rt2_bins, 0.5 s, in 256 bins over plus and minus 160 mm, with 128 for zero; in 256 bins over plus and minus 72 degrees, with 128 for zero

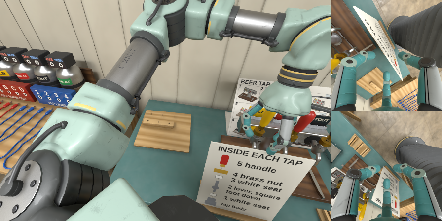R 396 -260 370, 0 0 -100, -79 62 0, 35, tips 0 -25 147, 22 13 147, -22 13 146. L 441 55 346, -18 -11 -98, -83 -51 21, 60, tips 0 38 146, 33 -19 147, -32 -19 146. Base. Head 45 42. Camera 85 58 670, 52 53 -67, 71 -71 0

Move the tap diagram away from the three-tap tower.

0 128 128 128 128 128 128 191 128 128 128 128 128 128 128 128 128 125 127 102 128 128 128 159 128 127 128 127 129 128 128 129 128 128 128 128 128 128
